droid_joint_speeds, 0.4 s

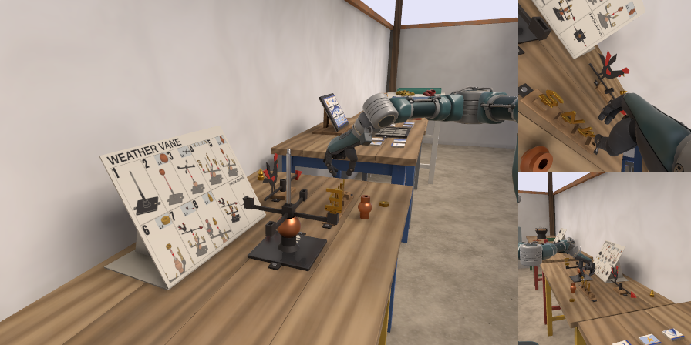R joints 84 45 -86 113 46 -80 44, 571 -121 123, 12 -33 -94, 94 34 0, 26, tips 15 26 124, 24 67 125, 7 67 125, -10 40 66, -21 39 60. Torso joints 609. Base. Camera -1 791 429, 68 -67 -28, -71 -71 -2

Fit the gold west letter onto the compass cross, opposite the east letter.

[0.00, 0.01, 0.00, -0.01, 0.00, 0.01, -0.01, 0.73, 0.000, 0.000, 0.000, 0.000, 0.000, 0.000, 0.000, 0.000, 0.000, 0.000, 0.000, 0.000, 0.000, 0.000, 0.000, 0.000, 0.000, 0.000, 0.000]
